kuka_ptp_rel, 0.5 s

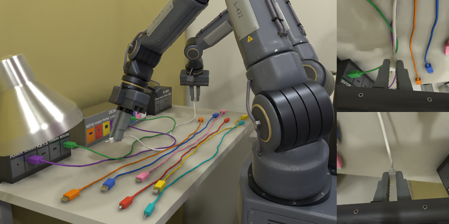R joints 14 30 -2 93 -54 49 91, 504 -441 60, 12 -40 -91, 96 29 0, 11. L joints -50 45 -38 100 -24 50 101, 483 143 75, 17 39 -91, -91 41 1, 11. Torso joints 536. Base. Camera -4 818 345, 43 -87 -25, -89 -45 0

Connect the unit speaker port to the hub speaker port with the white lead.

R: PTP_REL {A1 2.42, A2 -3.08, A3 4.92, A4 2.14, A5 0.63, A6 -5.07, A7 -18.90}
R: GRIP(0.0)
L: PTP_REL {A1 -8.36, A2 -0.41, A3 6.82, A4 -5.93, A5 0.02, A6 6.71, A7 -5.53}
L: GRIP(0.0)
